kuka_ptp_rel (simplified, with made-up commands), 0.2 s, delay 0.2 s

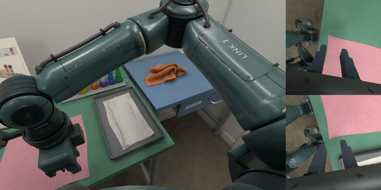R joints 107 4 -101 109 103 -77 12, 307 56 86, 0 -1 -100, 100 0 0, 29. L joints 112 77 -109 135 -85 88 -33, 311 285 87, -1 0 -100, 100 -1 -1, 29. Torso joints 301. Base. Head -25 42. Camera 105 -36 436, 67 -31 -67, -42 -91 0

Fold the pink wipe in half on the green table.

R: PTP_REL {A1 -1.59, A2 -1.44, A3 -3.24, A4 0.16, A5 -3.08, A6 2.59, A7 2.26}
L: PTP_REL {A1 -3.46, A2 -0.48, A3 -2.32, A4 0.09, A5 -4.76, A6 -3.61, A7 0.65}
